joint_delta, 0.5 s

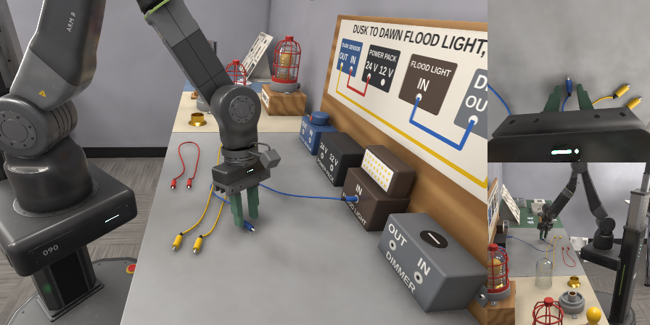R joints -41 37 109 -21 28 68, 446 205 806, 21 -4 -98, -17 -99 0, 30. Torso joints 386. Base. Camera 705 -166 1178, -52 71 -48, 79 62 5

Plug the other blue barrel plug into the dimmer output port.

R503517504485480514470 B500500500
